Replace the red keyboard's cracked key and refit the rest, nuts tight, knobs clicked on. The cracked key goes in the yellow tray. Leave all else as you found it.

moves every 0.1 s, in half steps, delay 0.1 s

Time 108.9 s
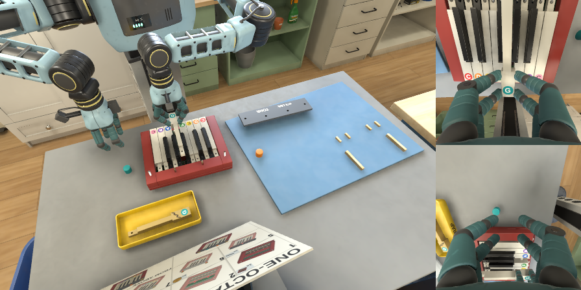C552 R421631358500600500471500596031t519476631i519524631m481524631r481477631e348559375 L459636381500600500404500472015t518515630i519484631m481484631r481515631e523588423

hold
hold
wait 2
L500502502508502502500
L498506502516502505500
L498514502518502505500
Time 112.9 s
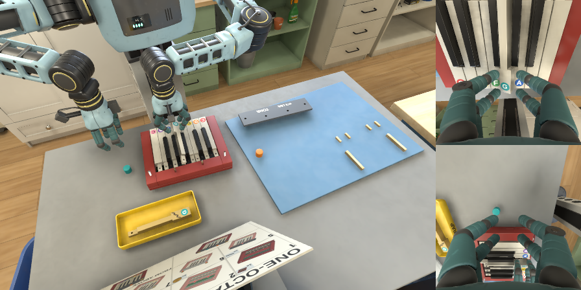C552 R421631358500600500471500596031t519476631i519524631m481524631r481477631e348559375 L458642381498600506404500473026t519520630i519478631m481479632r481521631e521590423

L502482504r500502500
L502492502498500500500t500502501i500499501r500501500
Li500499500
Lt500501500
hold
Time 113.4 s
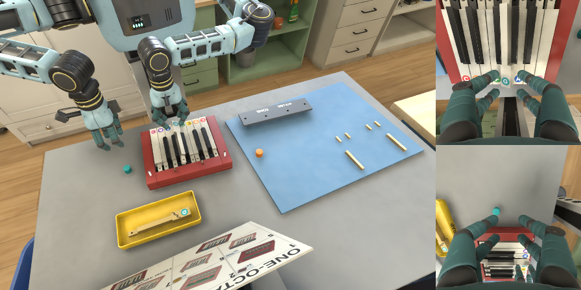C552 R421631358500600500471500596031t519476631i519524631m481524631r481477631e348559375 L459638381500600500404500473029t519522631i519477631m481477632r481523631e522588423

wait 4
L506502506495500512500t500498500i500501500m500503499r500497499
L512506507491500524500t500495499i500507499m500509498r500492498
L518510509488498540500t500498500i500503500m500504499r500496499
L522512509486498547500t500501500i500500501m500499500r500501500
L520514509486500545500i500498501
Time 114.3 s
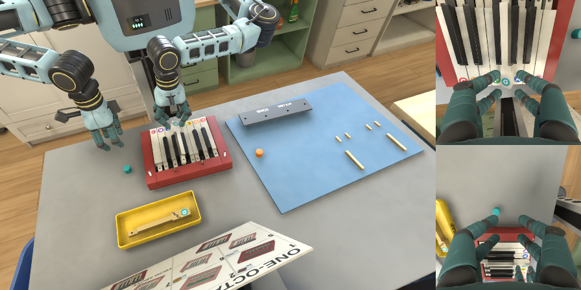C552 R421631358500600500471500596031t519476631i519524631m481524631r481477631e348559375 L459639381489599497404489473023t519520631i519481630m481482630r481518630e528591427

L516512509488500538500t500501500r500503501
L506516504493500524500i500499500
L498518502
L492522500500500506500
L492524500500500502500
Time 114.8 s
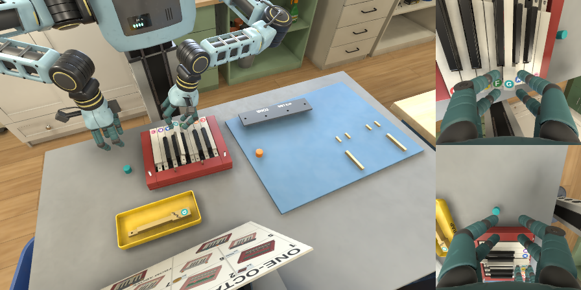C552 R421631358500600500471500596031t519476631i519524631m481524631r481477631e348559375 L461642382466593490410464475027t519522631i519479631m481479631r481521631e538598438

L494518502
hold
hold
Li500497501
Li500496501m500496502
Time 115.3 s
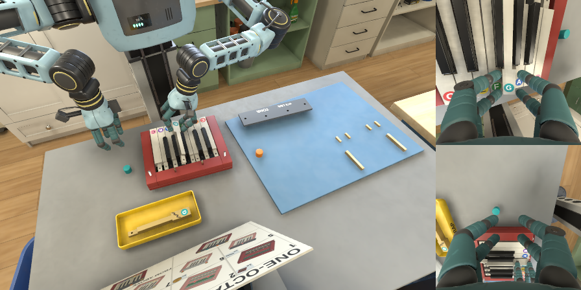C552 R421631358500600500471500596031t519476631i519524631m481524631r481477631e348559375 L460644382465593489410464475024t519522631i519482630m481481630r481521631e537599438

Li500495502m500495502
Li500494502
Lm500493503
Li500493502
Lm500492503
Li500493502
Li500492502m500491503
hold
Li500492502m500490503
Li500491502
L500508502500500498500
L500506502502500492500i500491502m500489502
L500504502503498488500i500491502
